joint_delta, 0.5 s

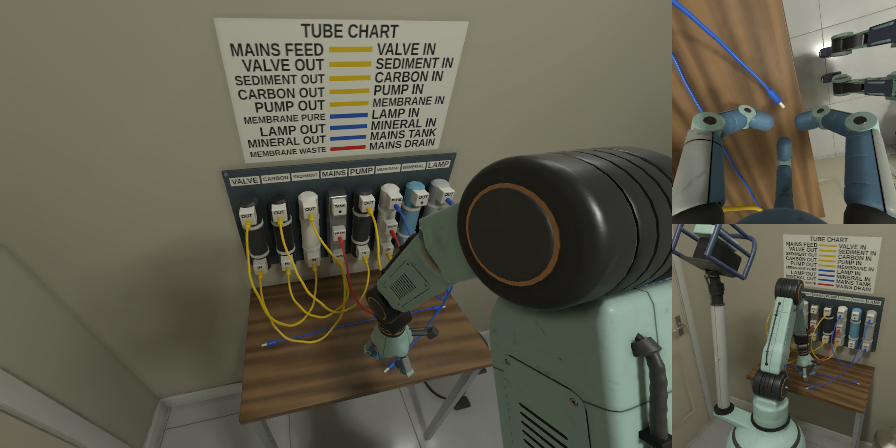R joints -7 20 129 -22 27 -112, 355 10 894, 0 -15 -99, -75 65 -10, 26, tips 0 -21 133, 19 11 132, -18 11 132. Torso joints 281. Base. Head -8 36. Camera 59 198 1547, 80 -11 -59, -14 -99 0

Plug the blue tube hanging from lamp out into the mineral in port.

R526536456512498464501t500499500i500500500m500500500 E500500
